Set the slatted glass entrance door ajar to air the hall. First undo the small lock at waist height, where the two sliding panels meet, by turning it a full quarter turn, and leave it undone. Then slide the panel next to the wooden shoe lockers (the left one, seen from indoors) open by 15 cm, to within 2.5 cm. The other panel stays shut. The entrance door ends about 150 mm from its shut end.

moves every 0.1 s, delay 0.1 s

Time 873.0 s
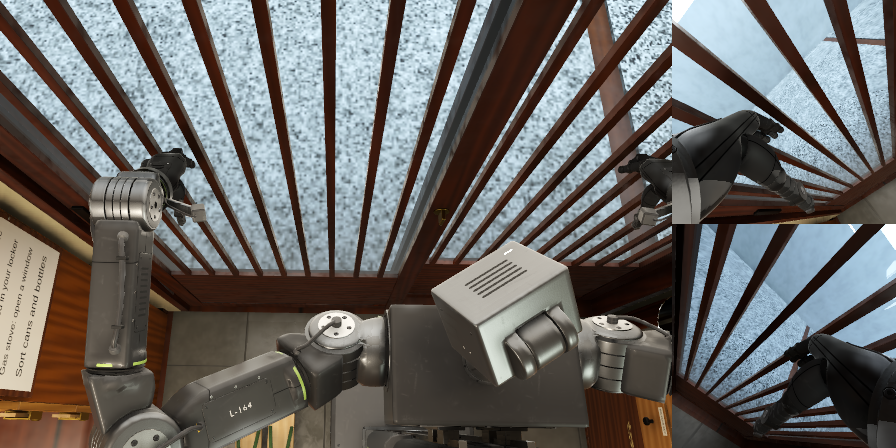C569 R625693340500600500501500600081t513490603i518589604m503590605r489590602l476588586e674665261 L441688339500600500499500400081t513510603i518411604m503410605r489410602l476412586e442667245

hold
R499503499497501503500t500506501i500494501m500494500r500494500l500496502e498497499 L500500494
R496509498492502508500t500511501i500489501m500488500r500488500l500491504e496493498 L498501486501499499500
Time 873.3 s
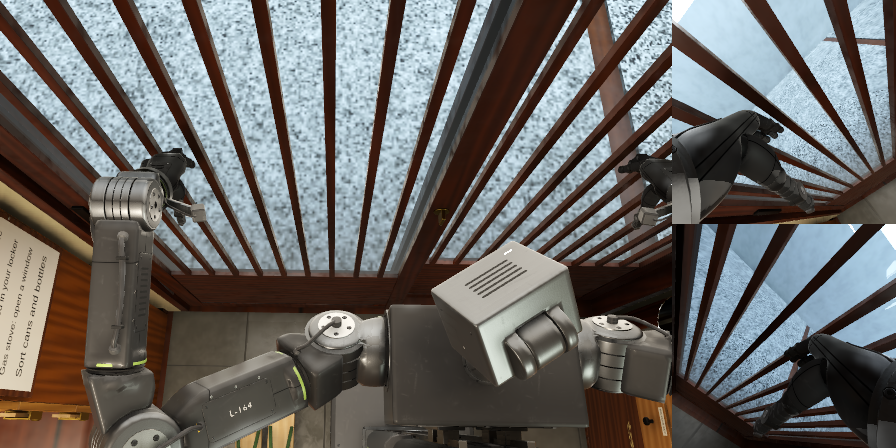C569 R625693340500600500501500600081t513490603i518589604m503589605r489590602l476588586e674665261 L441689338500600500499500400081t513510603i518411604m503410605r489410602l476412586e442667245

R492516497486504515500t500511501i500487501m500488500r500488500e493488498 L490505481502496497500
R489522495481505522500t500512500i500489500m500488500r500489500e495491502 L480511482504491494500
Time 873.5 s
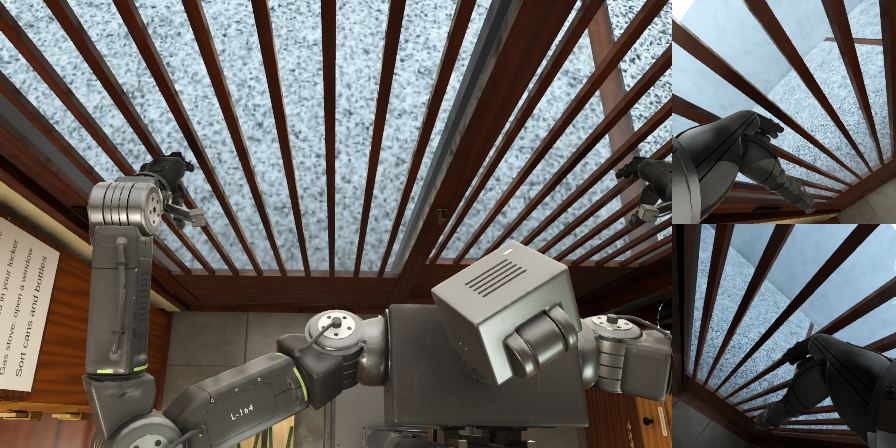C569 R624694339495600495502506600071t513497605i518580606m503581605r490581602l476582589e673664261 L441689336501600501500501400081t513510603i518411604m503410605r489410602l476412586e443668243

R486526495477507527500t500511500i500489500m500488500r500488500l500493502 L472517486506488491500
R484530495474508529500t500512500i500489500m500488500r500488500l501489502 L467521491507486489500
